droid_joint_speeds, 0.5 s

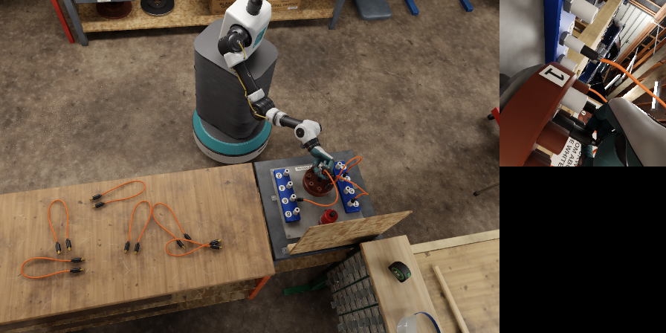R joints 60 16 69 -19 -44 -57, 746 -490 999, 41 -89 -20, 91 42 -1, 0, tips 13 44 105, 19 51 107, 7 46 62, -11 43 56, -22 42 51. Torso joints 203. Base. Camera 738 -1281 2387, -18 42 -89, 83 55 10

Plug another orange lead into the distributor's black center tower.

[0.00, 0.00, -0.01, 0.01, 0.01, 0.00, 1.00, -0.001, 0.007, 0.002, -0.001, -0.004, -0.002, 0.000, 0.000, 0.000, 0.000, 0.000, 0.000, 0.000, 0.000, 0.000, 0.000, 0.000, 0.000, 0.000]
